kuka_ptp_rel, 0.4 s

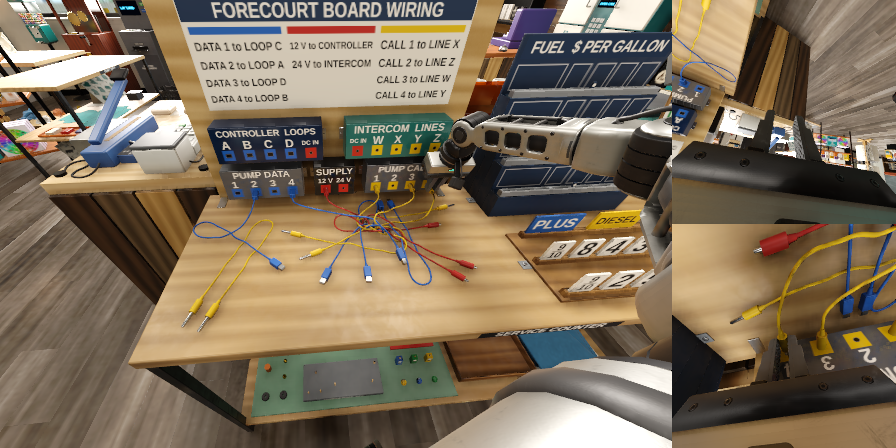R joints 89 65 -105 68 87 -55 24, 547 -516 73, 35 -11 -93, 31 95 0, 13. L joints 32 71 -12 129 63 -87 41, 445 330 240, 64 0 -76, -1 100 0, 27. Torso joints 442. Base. Head -23 43. Camera 116 -33 471, 67 -29 -68, -39 -92 0

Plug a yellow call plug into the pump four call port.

R: PTP_REL {A1 -0.49, A2 -0.94, A3 0.25, A4 -1.79, A5 0.72, A6 0.16, A7 -1.01}
R: GRIP(0.0)
L: PTP_REL {A1 0.38, A2 -0.30, A3 -0.34, A4 -0.12, A5 -0.17, A6 -0.25, A7 -0.06}
